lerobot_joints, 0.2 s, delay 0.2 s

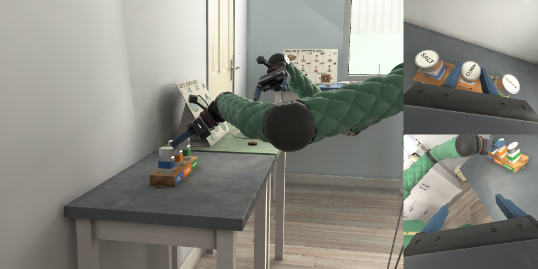R joints 49 39 -36 120 -76 73 -5, 650 -46 1006, -9 87 -49, 91 -13 -39, 110. L joints 73 56 -80 114 -154 76 80, 860 317 873, 78 21 -59, 26 -97 0, 43. Torso joints 549. Camera 112 1831 1188, 39 -90 -17, -92 -40 -1
{"right_j1.pos": 48.9, "right_j2.pos": 39.2, "right_j3.pos": -35.7, "right_j4.pos": 119.5, "right_j5.pos": -75.8, "right_j6.pos": 72.6, "right_j7.pos": -4.6, "right_grip.pos": 100, "left_j1.pos": 72.8, "left_j2.pos": 56.3, "left_j3.pos": -79.8, "left_j4.pos": 114.3, "left_j5.pos": -153.5, "left_j6.pos": 75.6, "left_j7.pos": 79.6, "left_grip.pos": 39, "t1.pos": 549.3}

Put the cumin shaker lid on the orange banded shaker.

{"right_j1.pos": 49.0, "right_j2.pos": 39.2, "right_j3.pos": -35.7, "right_j4.pos": 119.6, "right_j5.pos": -75.8, "right_j6.pos": 72.6, "right_j7.pos": -4.6, "right_grip.pos": 100, "left_j1.pos": 72.9, "left_j2.pos": 56.0, "left_j3.pos": -79.8, "left_j4.pos": 114.1, "left_j5.pos": -152.9, "left_j6.pos": 76.3, "left_j7.pos": 79.6, "left_grip.pos": 51, "t1.pos": 549.2}
